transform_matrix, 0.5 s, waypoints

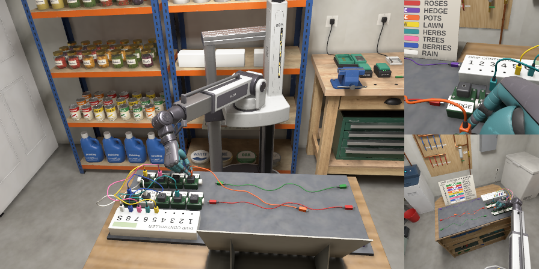R 632 -353 91, 14 58 -81, 93 -35 -9, 0, tips 17 40 121, 16 61 122, 7 32 70, -8 29 64, -17 31 57. Base. Camera 1678 -334 925, -84 4 -54, 9 99 -7
matrix: 0.330 0.934 0.139 0.632 0.740 -0.348 0.575 -0.353 0.585 -0.087 -0.806 0.091; gripper: 0.000; thumb: 0.017 0.040 0.121; index: 0.016 0.061 0.122; middle: 0.007 0.032 0.070; ring: -0.008 0.029 0.064; little: -0.017 0.031 0.057
base: 0.000 0.000 0.000

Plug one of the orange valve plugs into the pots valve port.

matrix: 0.332 0.933 0.135 0.631 0.741 -0.347 0.575 -0.353 0.584 -0.091 -0.807 0.094; thumb: 0.022 0.072 0.102; index: 0.023 0.027 0.106; ring: -0.008 0.029 0.063; little: -0.016 0.031 0.058
